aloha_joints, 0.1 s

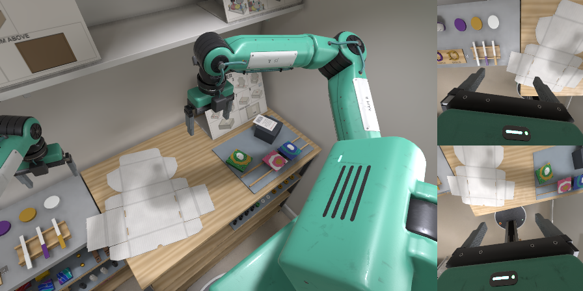R joints 118 30 -91 105 -63 96 -104, 495 -82 1317, 0 0 -100, 0 -100 0, 110. L joints 99 46 -98 79 93 -90 22, 689 350 1139, 2 5 -100, -18 -98 -5, 110. Torso joints 749. Base. Camera 112 206 1799, 48 -42 -77, -58 -81 8
[1.726, 0.803, -1.712, 1.387, 1.629, -1.572, 0.390, 1.00, 2.067, 0.529, -1.590, 1.834, -1.098, 1.681, -1.814, 1.00, 0.749, 0.000, 0.000, 0.000]

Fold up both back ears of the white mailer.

[1.592, 0.763, -1.621, 1.360, 1.547, -1.542, 0.380, 1.00, 2.069, 0.529, -1.588, 1.832, -1.096, 1.683, -1.814, 1.00, 0.748, 0.000, 0.000, 0.000]
